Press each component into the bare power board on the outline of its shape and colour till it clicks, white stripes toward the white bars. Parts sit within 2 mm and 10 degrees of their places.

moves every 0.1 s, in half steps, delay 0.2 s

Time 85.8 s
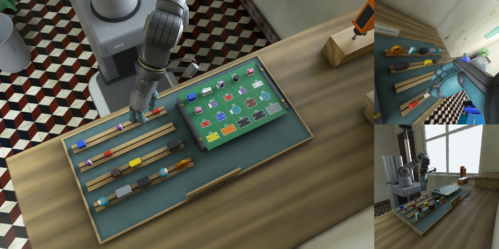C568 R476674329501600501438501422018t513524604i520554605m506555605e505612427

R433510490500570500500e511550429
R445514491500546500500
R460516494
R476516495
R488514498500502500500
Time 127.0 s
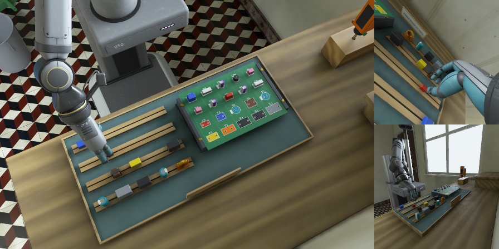C568 R453680309500600501546500411018t513524605i520555606m505555606e447588394

R500540500
R500532500t500504500i500496500m500496500
R500520500t500506500i500494500m500494500
R500512500t500506500i500494500
Rt500506500i500493500m500494500
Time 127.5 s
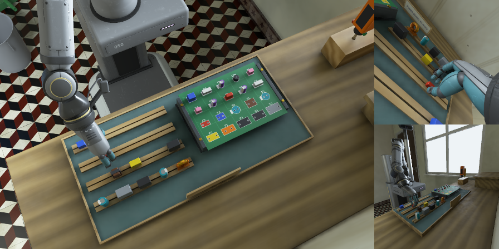C568 R453688309500600501546500411017t513525605i520554606m505554606e446590390

Rt500501499i500493499m500494499
R500494500t500505498i499497498m500498498
R504486501t501511496i499497498m500497497
R519472506t502517494i498495497m500496497
R542460513m500494498
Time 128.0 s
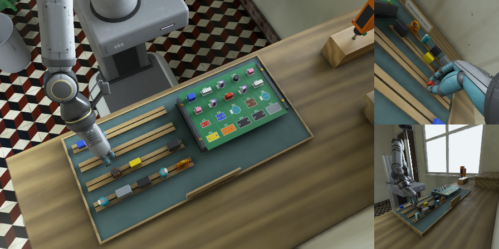C568 R453689309500600501546500411007t513527605i520547606m505547606e445591389

R573456521t501514495i499493497m500494497
R600460531
R617468536500502500500m499493497
R624474540
R628480541
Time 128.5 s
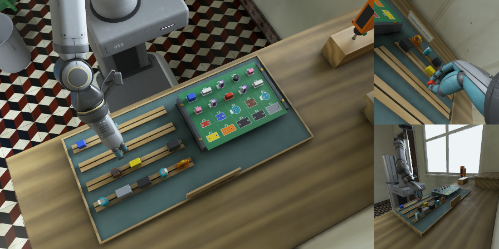C568 R463682312500600500546500411006t513530604i520548605m506549605e450587396

R628484541
R630490543
R628494541
R619498539500502498500
R607502534
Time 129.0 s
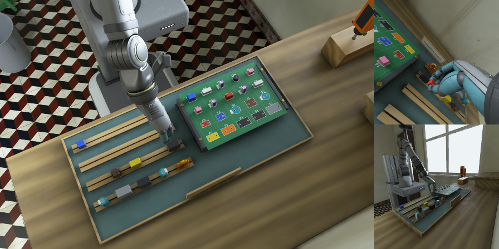C568 R489678321500600500546501411006t513530604i521548605m505548605e458585403

R586506528
R565510520
R538514512
R519516506
R508512502
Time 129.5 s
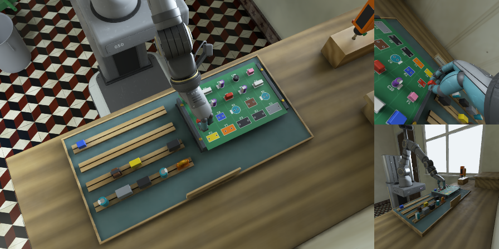C568 R511679328500600501545500411006t513530604i521548605m505548605e468586407

R502508500
R500506500
hold
Rt502513496i498493498
hold
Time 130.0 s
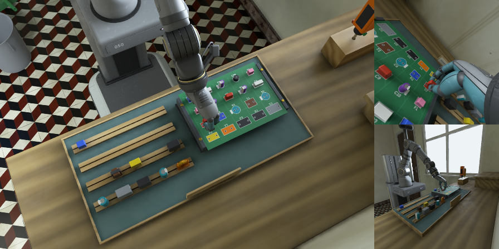C568 R513681329500600501545500411006t513530604i521548605m505548605e470587406

hold
R498502498
R498504498
R498508498
R498510498
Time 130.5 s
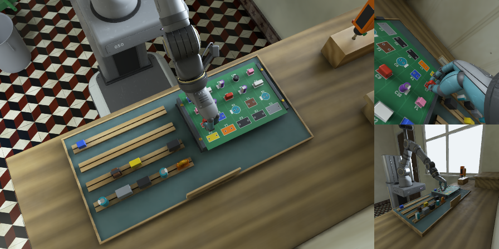C568 R513682329500600501545500411006t513530604i520548606m505548605e470587406

R500510500
R500508500
hold
R500504500
hold
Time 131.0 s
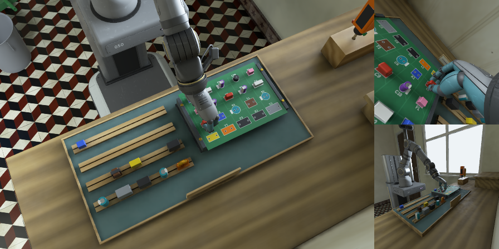C568 R513683328500600500545500411006t513530604i520548606m505548605e471588405

hold
R500506500t503517493i498491496m500492496
R500510500t504525488i497487494m499488494
R500518500t504528486i497486494m499487493
R498524500i498486494
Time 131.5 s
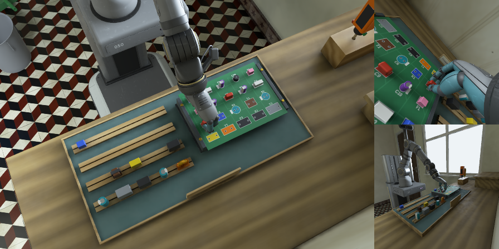C568 R513684328501600500545500411005t513530604i520548605m505548605e471588404

R498524500
hold
R500522502502500502500
hold
hold
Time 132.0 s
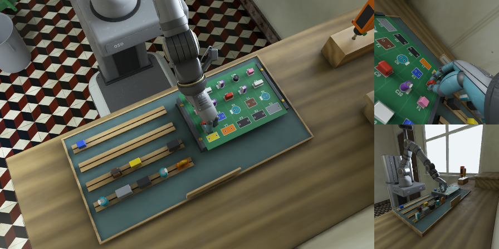C568 R513685328501600500545499411004t513531604i521548605m503547604e471588403

R498522502
R498526502t504533482i496484492m501486492
R498532502t505534481i496483492m501485492
R500534502
hold
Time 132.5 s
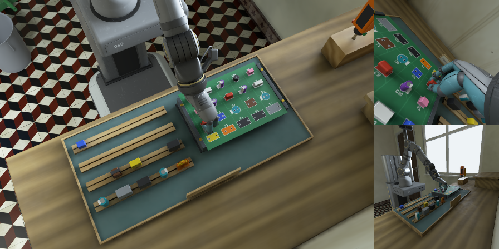C568 R513685328501600499545499411004t513531604i520547605m504547604e471588404

Ri500482492
hold
hold
R498516502t502518492i500491496m500492496
R498502502t499500500i499499500m500499500
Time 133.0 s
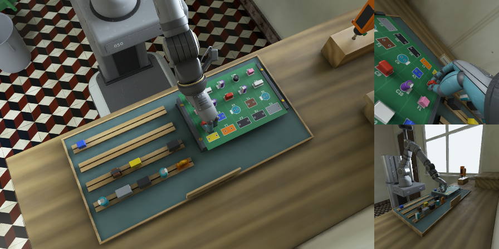C568 R513685328501600499545499411004t513531604i518548605m505547604e471588403

R498500502t499499500i498501500m500501500
R498500502t500499500i499501500m500501500
Rt500499500i499502500m500502500
R498496500t500498500i499502500m500502500
R490478498
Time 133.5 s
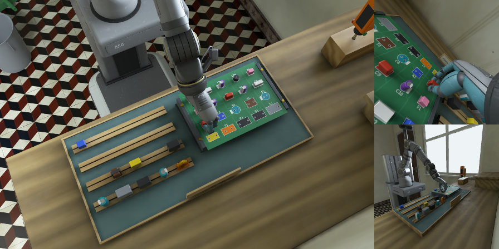C568 R513685329500600500545500411008t512529604i517550605m505549604e471588404

R478454496
R447438489t500498500i501500500
R417434485t500496500i502502500m500503500
R392444480t500495500i501505500m500506500
R378458479i502505500m500505501
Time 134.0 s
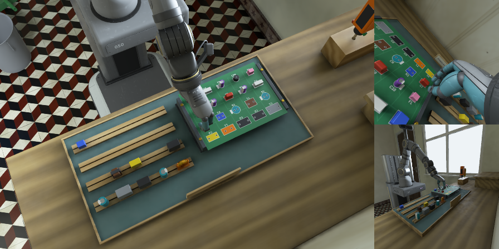C568 R508678328500600500545500411013t512526604i517552605m505551604e468586407

R372472478i502503500
R368482477
R368490477i501501500
R368496477
R368502477
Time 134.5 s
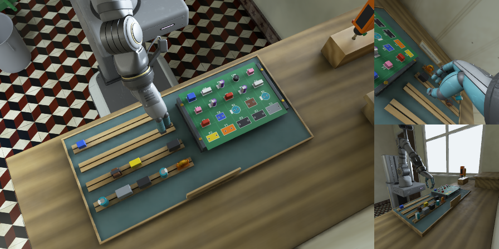C568 R482670323500600500545500411022t512522604i519557605m505557605e455582410

R366508474
R368514475
R370518475
R382524480e494516452
R395528482
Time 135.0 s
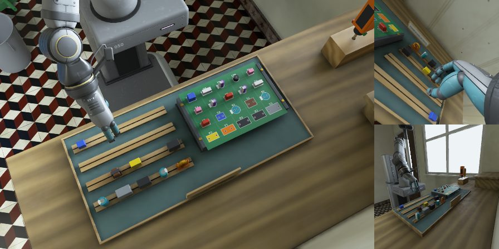C568 R455671319500600500545500411023t512522604i520557605m505557605e451583407

R421530486
R443528490
R468526495
R484522497
R494516499
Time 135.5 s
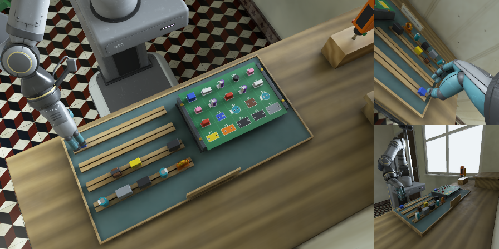C568 R436677316500600500545500411023t512522604i520557605m505557605e449586397

R498510498
hold
hold
hold
hold
hold
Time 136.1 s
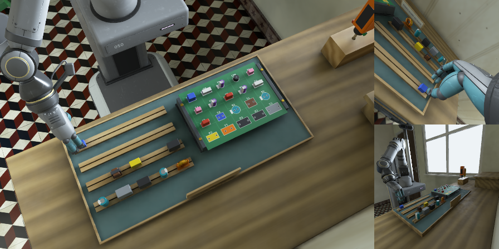C568 R435679315500600500545500411023t512522604i520557605m505557605e448587395

R502502500
hold
R502500500
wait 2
R502512500
R502526500
R502540500500498500500
R500546500
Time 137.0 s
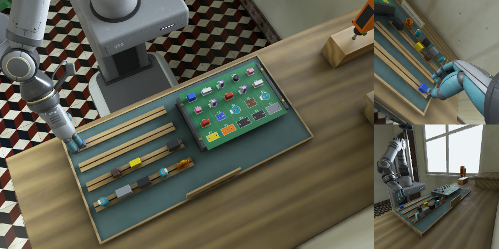C568 R435680315500600500545500411023t512522604i520557605m505557605e448587395

R500540500
R500532500t501502500i500498500m500497500
R500520500t501504500i500495500m500495500
R502512500m500495500
Rt500503501i500495500m500495500
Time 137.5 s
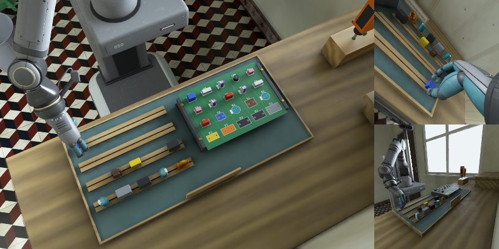C568 R436688316500600500546500411022t512522604i520557605m505556605e448590390

Rt500503501i500495500m500495500
R500494500t500501500i500495500m500494500
R502486500t500502499i500499500m500499499
R522472504t500508498i500498499m500497498
R547462510t501514496i499496498m500495497
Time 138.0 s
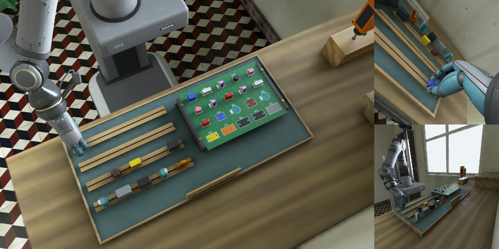C568 R436689316500600500546500411013t513525605i520551606m505550606e447590390

R580458517t501516495i499494498m500494497
R608460520t501514496i499494498m500493497
R626466524i499493498
R631472527t501514496m499492497
R633478528
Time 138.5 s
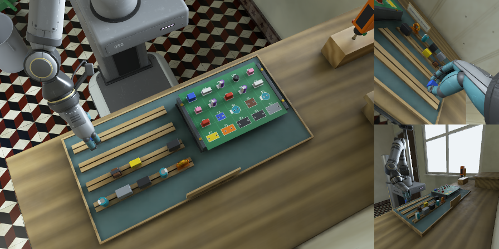C568 R447682318500600500546500411010t513527604i520551605m506550605e450586398

R635480528
R635484528
R637486528
R638488526
R638490526500502498500
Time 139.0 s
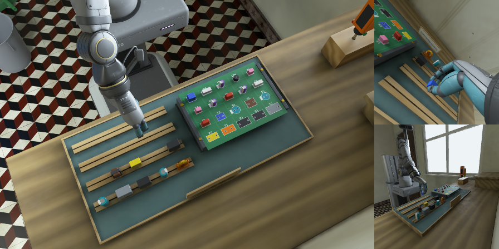C568 R475678324500600500546500411010t513527605i520550605m505550606e454583407

R638494526
R635498528
R629504527
R615508526e578522518
R592514521e569522514
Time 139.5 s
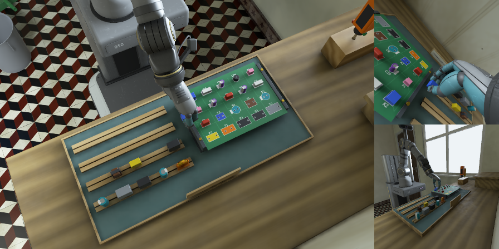C568 R503676329500600500545500411010t513527605i520550605m505550606e463584410

R569518514e553520511
R541520508e535516501
R522520502e519510496
R508514502
R500510500
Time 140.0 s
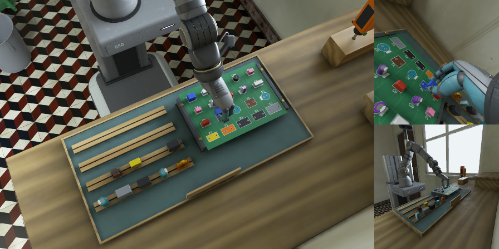C568 R522679333500600500545500411010t513527605i520550605m505550606e476588412

hold
hold
R498500498
hold
hold
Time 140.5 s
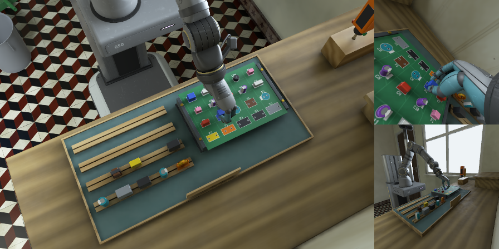C568 R523681334500600500545500411010t513527605i520550605m505550606e477589411

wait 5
R500502498500498500500
R501506496500494500500
R501508496
R500510498
R500510500
R500508500
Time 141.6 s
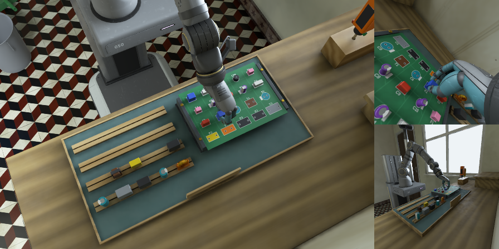C568 R523682333500600500547500412010t513527605i520550605m505550606e477589410

hold
hold
hold
R498506500t503521492i498489496m500489495
R498512500t504528487i498486494m499486492
R498520500t504529486i498486494
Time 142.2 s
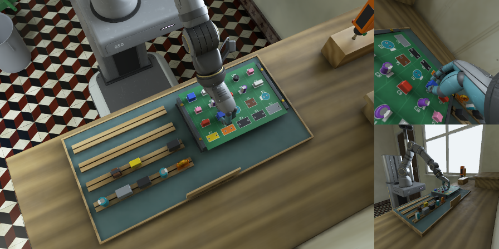C568 R524684333500600500547500412010t513527605i520550605m505549606e477589409

R498526500t504529486i498485494m500485492
R498526500i497485494
hold
R498524500
hold
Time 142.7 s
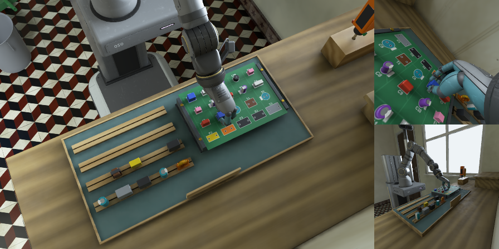C568 R524684333501600499547499412008t513528604i521548605m504548604e478589408

hold
R498528502t505534483i496484493m499484492
R498534502t505535481i496483492m499483491
R498534502
Rt504536481
hold
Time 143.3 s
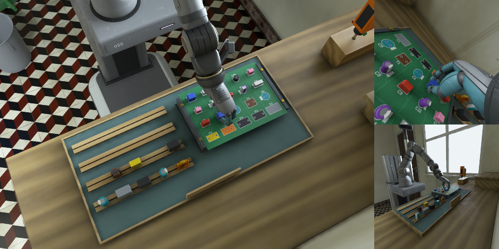C568 R523685333501600499547499412008t513527604i521549605m507548604e478590408

hold
R498516502t502519493i497492497m498491496
R498502502t501500500i500501500m500499500
R498498500t500499500i500501500m501501500
Rt500498500i500501500m501501500
Rt500499500i500501500m500502500
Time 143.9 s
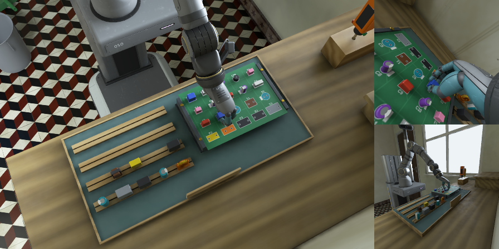C568 R523685333501600500547499412009t513527604i523548605m506549604e478590408

R498496500t500498500i500502500m500502500
R493474494t500496500i500504500m500503500
R483448484t500497500
R459430463t500499500
R434428442t500499500i499503500m500503500
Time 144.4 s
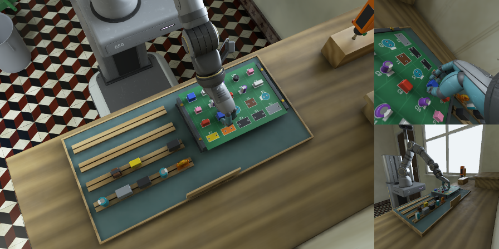C568 R523684333500600500547500412016t513524604i523552605m507552605e477589409

R412440421500502500500t500498500i498504500m499504500
R400456410i498503500
R395476407i498502500
R391488404500502500500
R391500404
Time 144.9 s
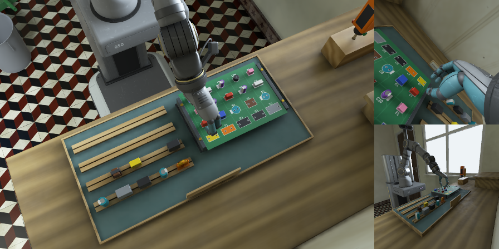C568 R510671321500600500547500412023t513521604i521557605m506557605e468586406

R391508404
R398516410500502500500t499500500
R407522417e487536434
R424524433
R441526449
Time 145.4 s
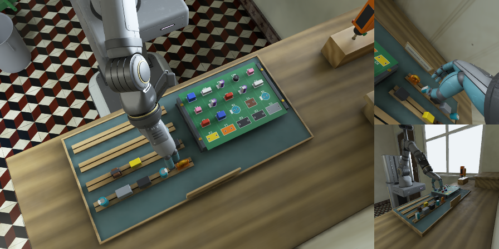C568 R488670302500600501546501411025t513520604i520558605m506558605e463590393

R464524468
R481522482
R493516493
R496510497
hold
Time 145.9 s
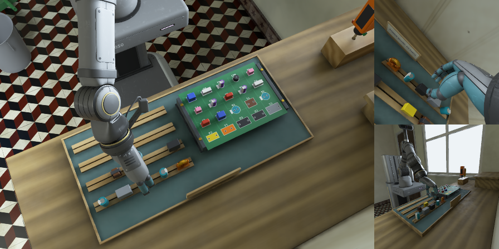C568 R476676292500600501546501411025t512520604i520558605m506558605e461596384

hold
hold
hold
R500500500
hold
R502502500
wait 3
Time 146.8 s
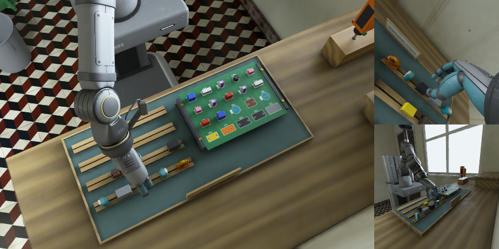C568 R476677291500600500545500411025t512520604i520558605m506558605e461596384

hold
R500512500
R500524502
R500538502
R500544500
R500540500
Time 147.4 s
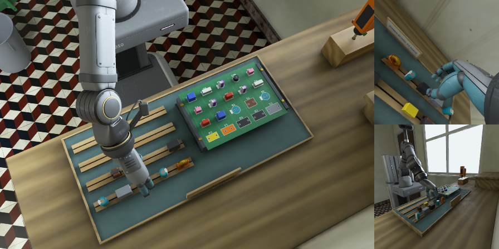C568 R476679291500600501545500411025t512520604i520558605m506558605e461597383

R500532500t500502500i500498500m500498500
R500520500t500504500i500496500m500496500
R500512500i500496500
Rt500504500i500496500m500496500
R500500500t500503500i500496500m500496500
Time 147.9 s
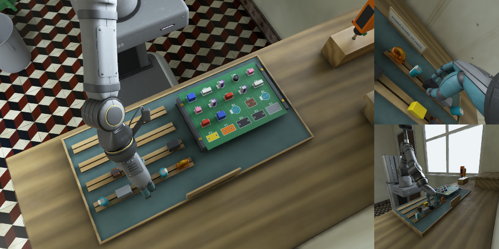C568 R476686292500600500545500411022t512522604i520556605m506556605e460599380

R500492500t500503500i500496500m500496500
R502482500t500498500m500501500
R509462504t501504499i499499499m499499499
R520442512t501510497i499497498m499497498
R545432530t502515496i499496498m499494498
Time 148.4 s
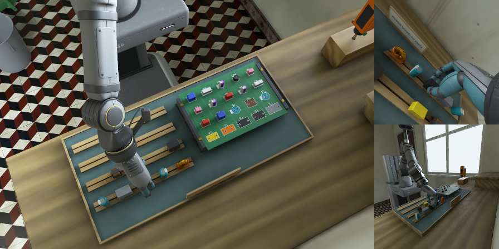C568 R477686292500600500545500411015t512524605i520552605m506552605e460599381

R574434548t501513496i499495498
R596446561t501511497i499494499
R609460567
R612476570
R616486573i499494498
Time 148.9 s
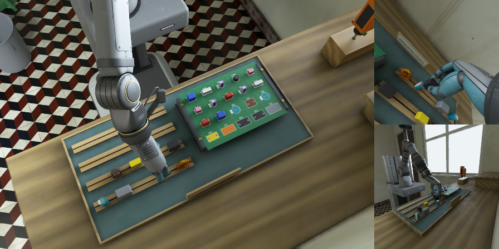C568 R487674298500600500545500411013t513527604i520552605m505552605e464593390

R616496573
R618502573
R616510573
R614514573500502500500e560512547
R605518567e560516545
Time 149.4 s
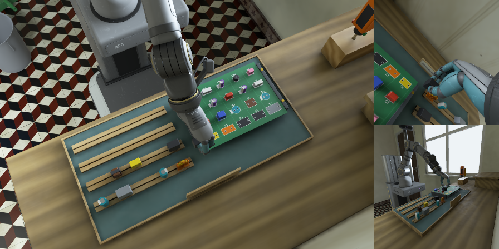C568 R511671313500600500545500411013t513526604i520552605m505551605e472590401

R596520561
R576522546
R556522536
R532520521
R518518512t500511496
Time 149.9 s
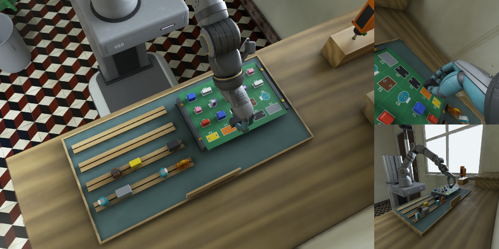C568 R533675327500600500545500411013t513526604i520552605m505551605e484593410

R507514504
R502510500
hold
hold
hold
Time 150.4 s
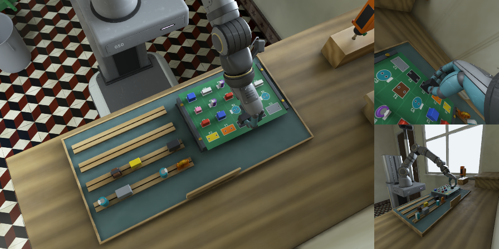C568 R538678330500600500545500411013t512526604i520551605m505552605e487595411

hold
hold
hold
R496498497
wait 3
R500500498498502500500
R503502496496504501500
R502504498
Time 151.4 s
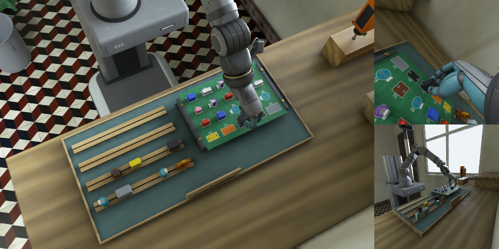C568 R537679330500600500545500411013t512526604i520551605m505552605e487595411

R502506498
R500508498
R498510498
R498510500
R498508500
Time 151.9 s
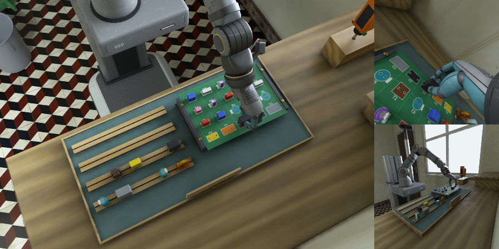C568 R538680329499600499543499410013t512526604i520551605m505552605e489596412

hold
hold
hold
R498506500t501518494i499491497m500491496
R498512500t502525490i498487495m500487493
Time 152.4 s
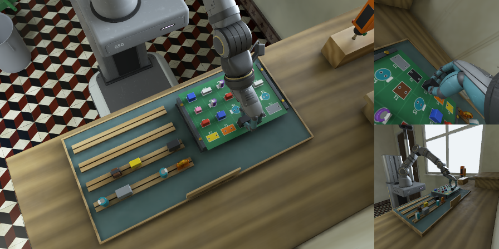C568 R538681329499600498543499410013t512526604i520551605m505552605e489596411

R498522500t502525489
R498528500t503526489i498487495m499487494
R498530500
Rt504527488m499488495
hold
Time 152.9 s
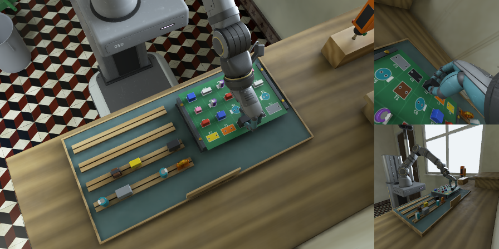C568 R538682329500600498543498410011t512527603i520550605m506550604e489597411

hold
R498512500t503521493i498490497m499491497
R498500500t501507498i499497499m499497499
R498498500t500499500i500501500m499500500
Rt500499500m500501500
